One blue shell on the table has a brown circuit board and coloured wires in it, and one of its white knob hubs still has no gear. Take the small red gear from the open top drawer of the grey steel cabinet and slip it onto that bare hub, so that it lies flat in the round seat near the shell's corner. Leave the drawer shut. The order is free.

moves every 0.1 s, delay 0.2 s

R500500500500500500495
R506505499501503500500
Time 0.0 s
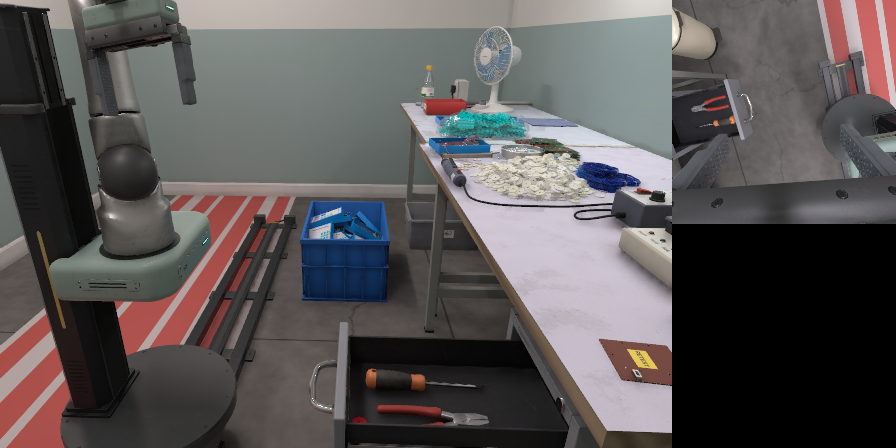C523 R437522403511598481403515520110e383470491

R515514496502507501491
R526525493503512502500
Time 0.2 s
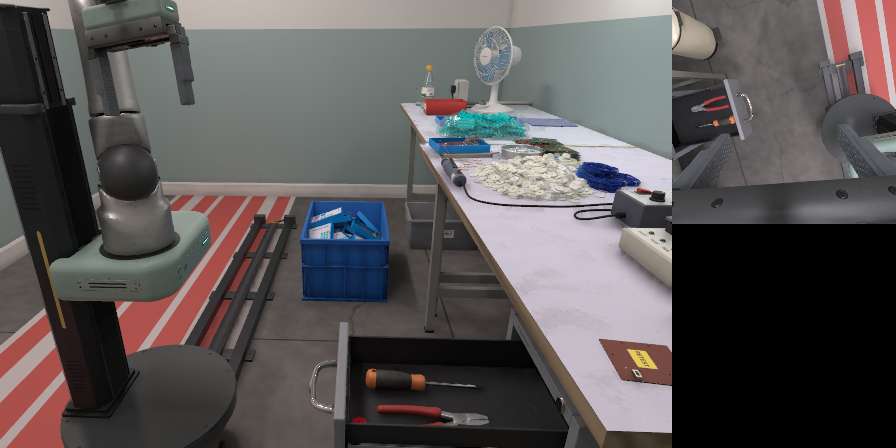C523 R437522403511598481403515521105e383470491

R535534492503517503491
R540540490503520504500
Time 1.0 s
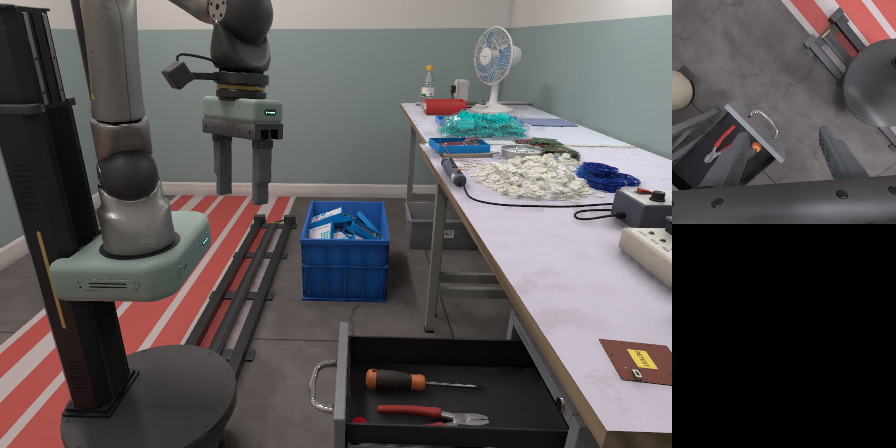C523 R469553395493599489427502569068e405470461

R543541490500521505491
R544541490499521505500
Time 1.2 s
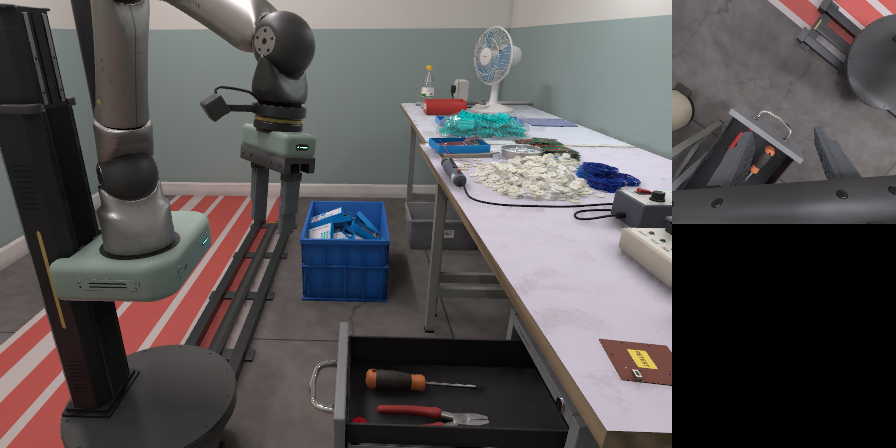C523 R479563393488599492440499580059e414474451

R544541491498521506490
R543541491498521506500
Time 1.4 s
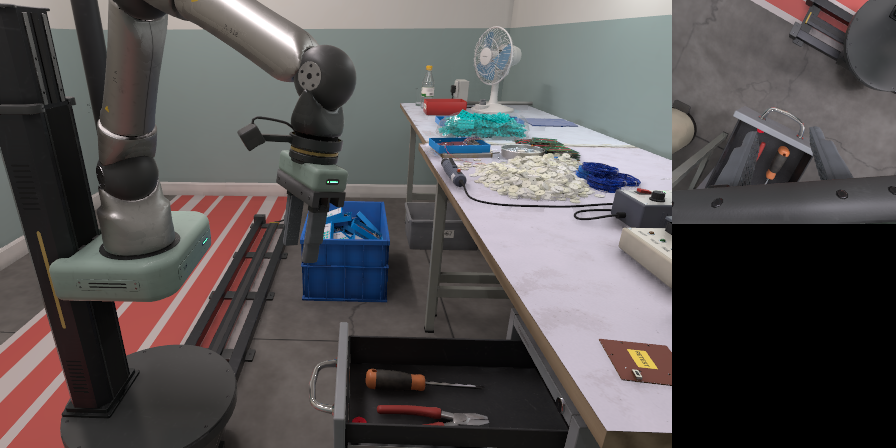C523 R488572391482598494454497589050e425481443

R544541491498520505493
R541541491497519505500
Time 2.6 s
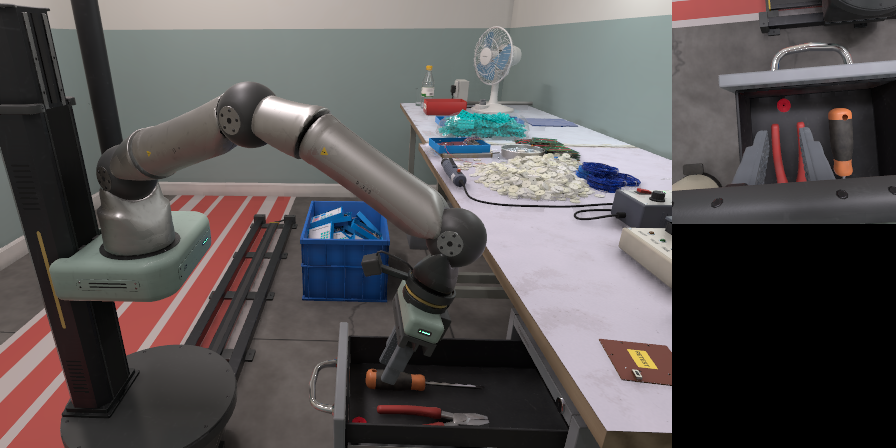C523 R517616385465594501504500600030e466528428

R496507500
R489519500
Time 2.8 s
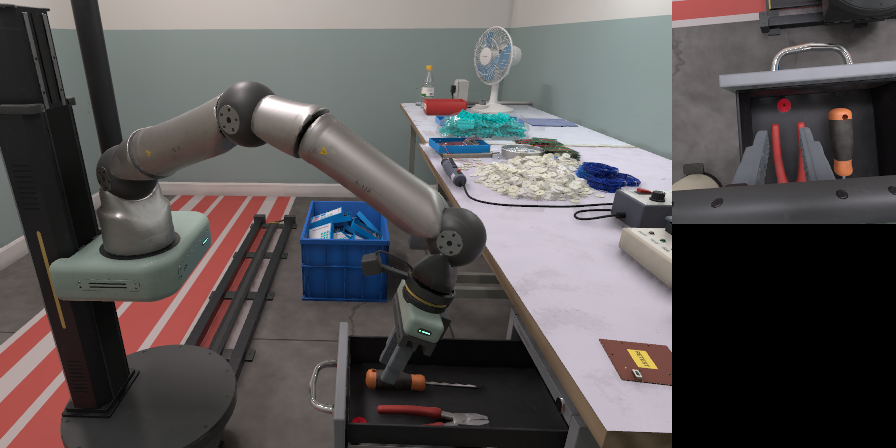C523 R517615385465594501504500600030e466527428

R484529500
R483533500
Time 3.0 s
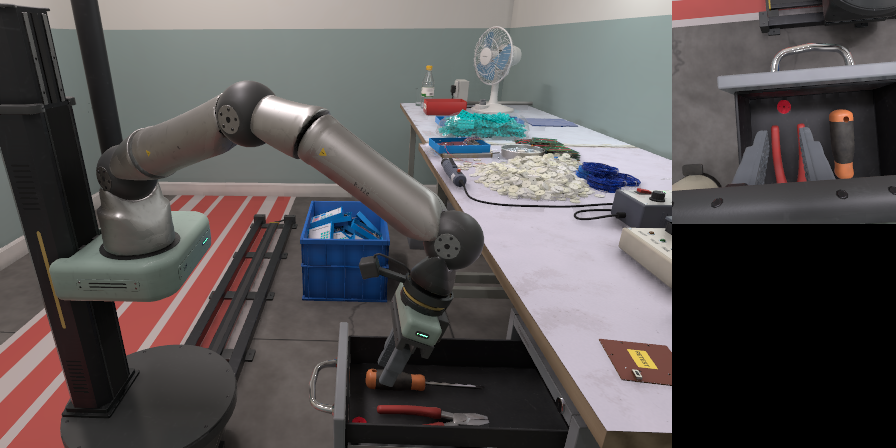C523 R516618385465594501504500600030e465527427

R485532500500501500500
R489527501
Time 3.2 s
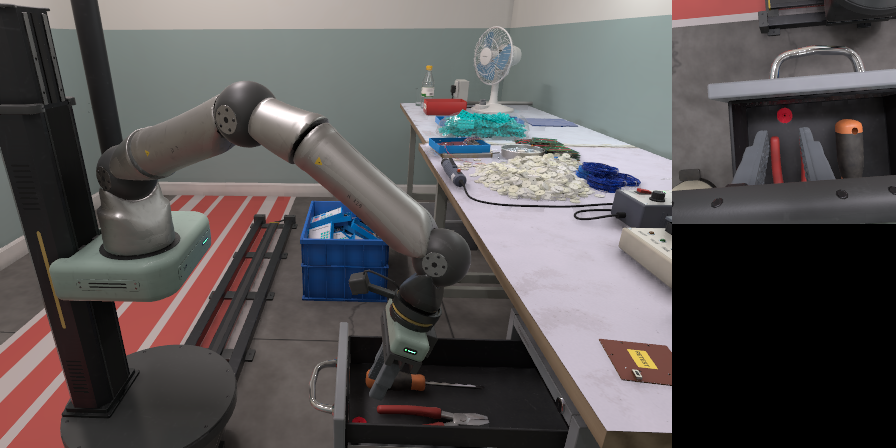C523 R512625385465594501504500600030e465527427

R493517501e498504494
R497507500
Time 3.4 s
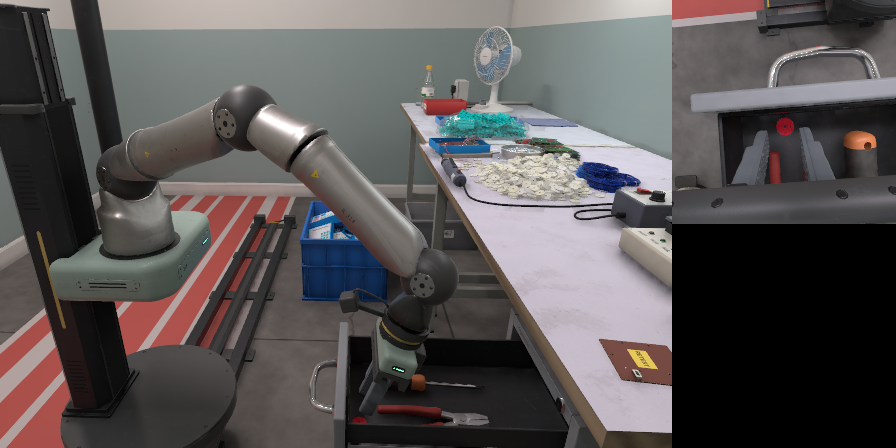C523 R509632385465594501505500600030e465529426

hold
hold
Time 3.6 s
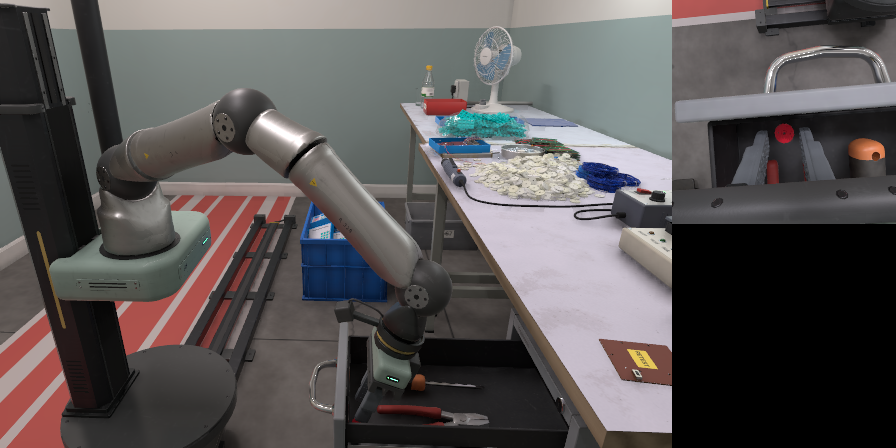C523 R508635385465594501505500600030e465530425

R500501500
R497506500
R495512500
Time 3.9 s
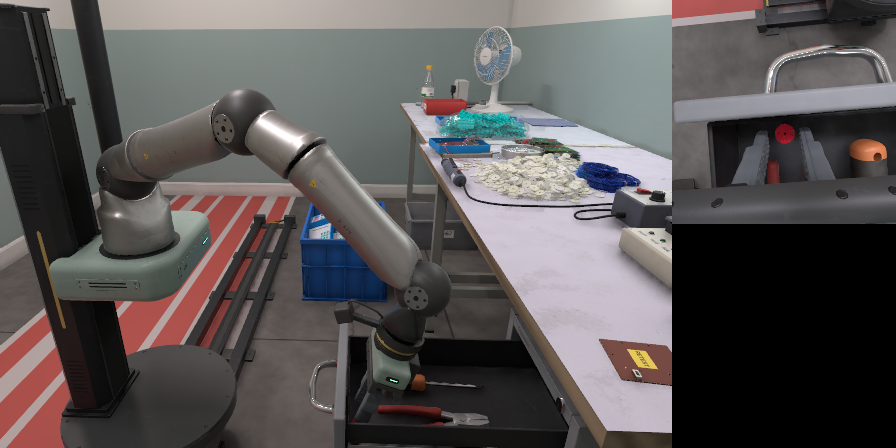C523 R508635385465594501505500600030e464530424

R495512500
R497509500
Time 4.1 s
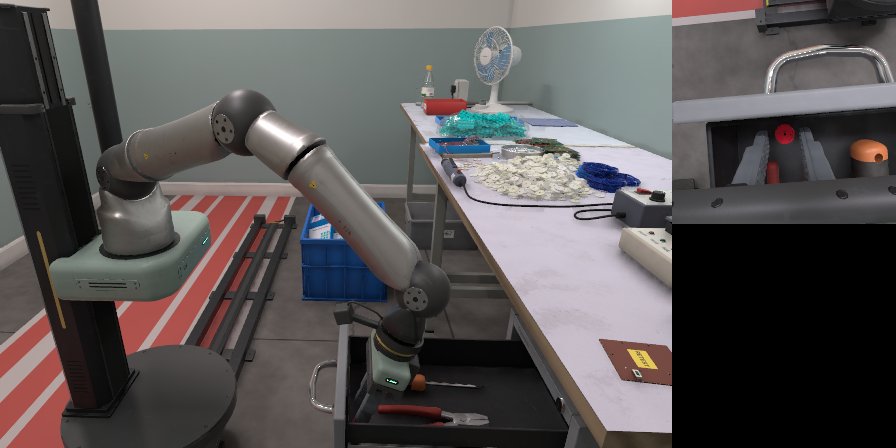C523 R508636385465594501505500600030e464530424

R498504500
hold
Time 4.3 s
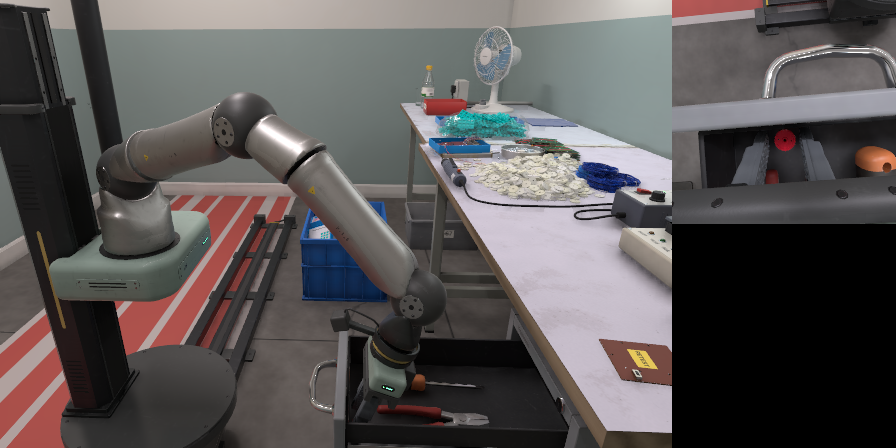C523 R507639385465594501505500600030e465531424

R500500500
R500500500500500500490
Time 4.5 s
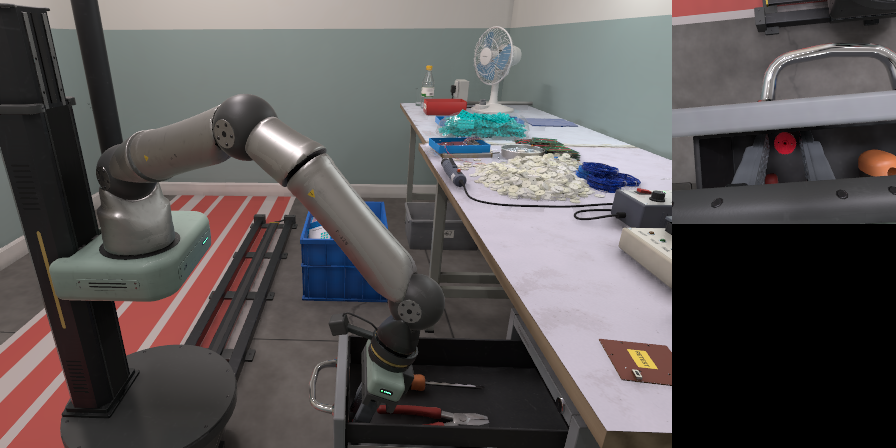C523 R506640385465594501505500600030e465532423

R500500500
hold
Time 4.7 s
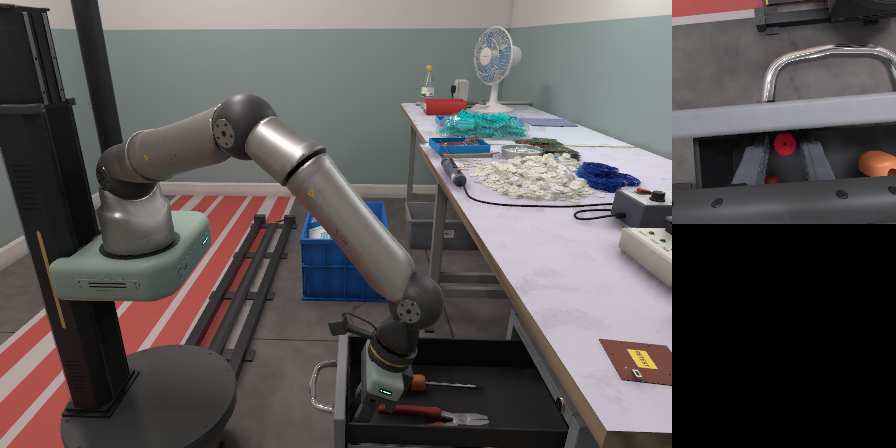C523 R506640385465594501505500600030e465532423

hold
hold
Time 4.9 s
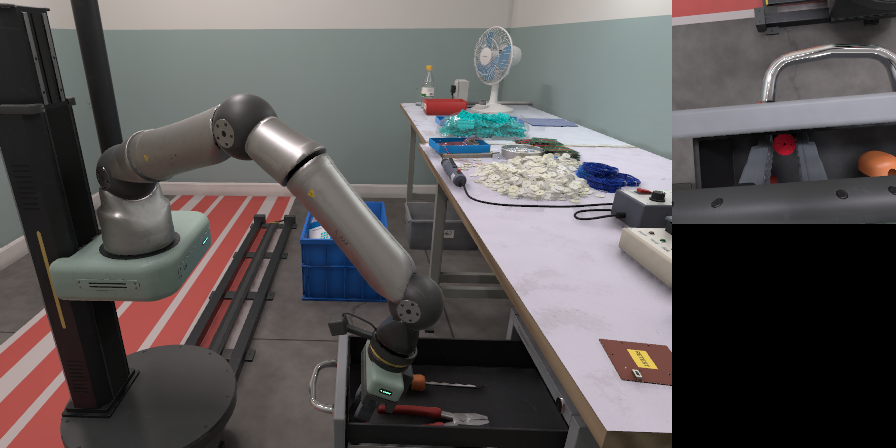C523 R506640385465594501505500600022e465532423

hold
R500500500500500500503
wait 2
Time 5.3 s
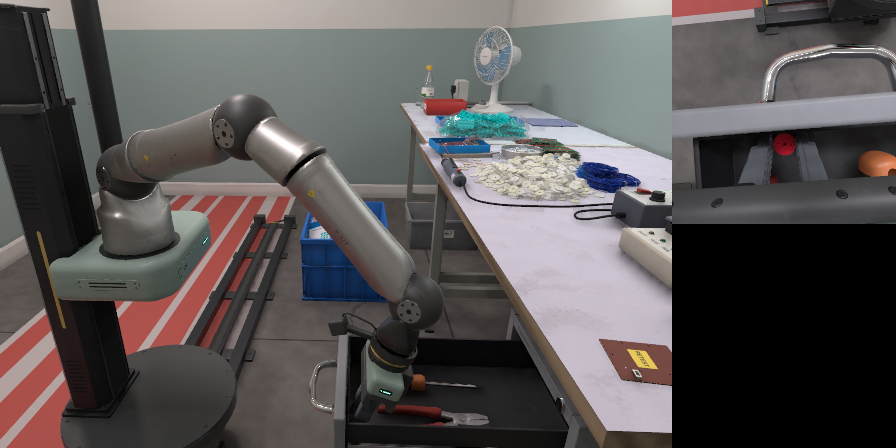C523 R506640385465594501505500600022e465532423

hold
R500501500
hold
R500500500500500500495
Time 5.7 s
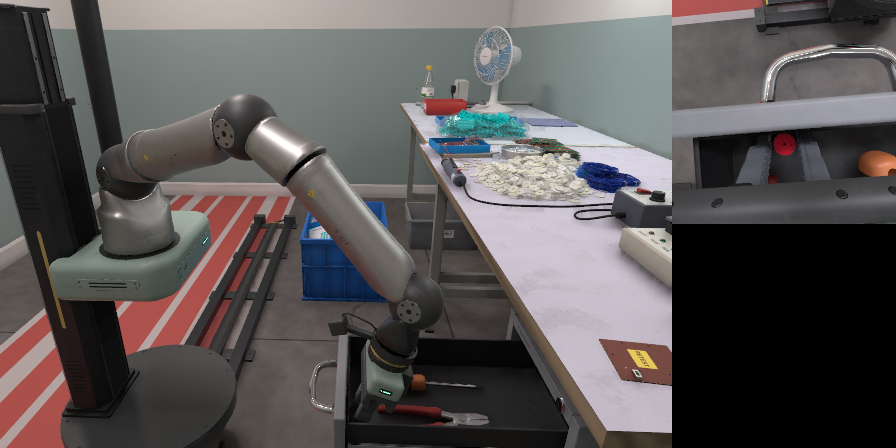C523 R506640385465594501505500600025e465532423

hold
hold
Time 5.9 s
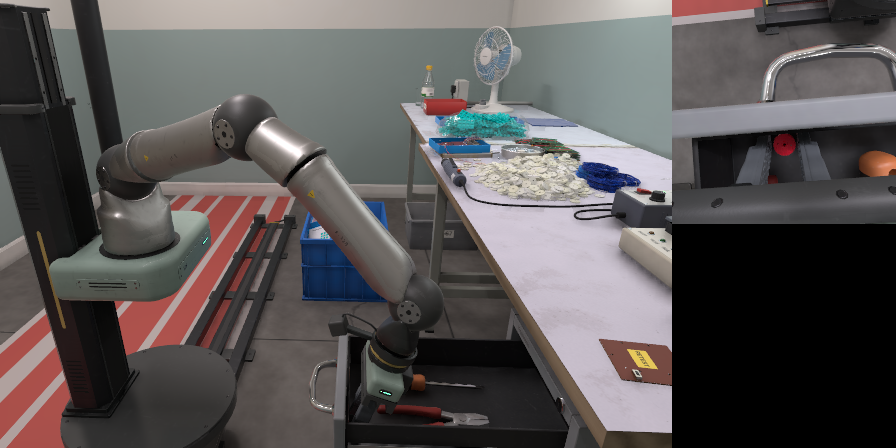C523 R506640385465594501505500600025e465532423

hold
R500500500500500500497
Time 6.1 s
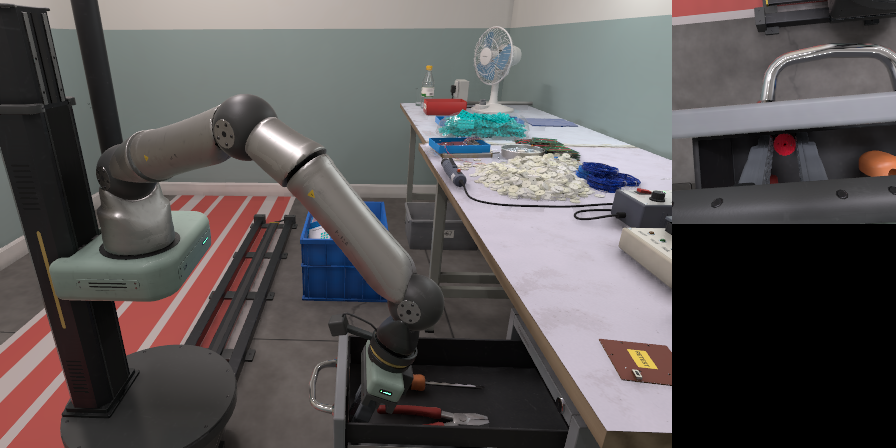C523 R506640385465594501505500600022e465532423

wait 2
R503491499
R507480499
R511467500500500499500
